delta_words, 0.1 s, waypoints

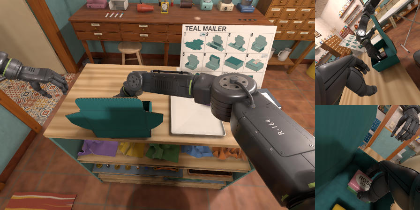R -167 508 359, -6 99 -14, -100 -5 2, 41, tips 13 10 104, 20 64 105, 5 64 105, -9 35 47, -18 35 43. L -362 383 372, 13 99 4, -95 14 -27, 41, tips 13 -13 104, 18 -67 105, 4 -67 105, -11 -67 102, -23 -68 91. Base. Head 0 50. Camera 1375, 0 77 64, 100 0 0

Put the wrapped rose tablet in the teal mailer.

R down 1 tipaway 0 close 15t501520497i498491499m500491498r500500500l500500500 L right 0 ccw 1 open 1t500500501i500500499m500500500r500500500l500500501 B500500500 E499500
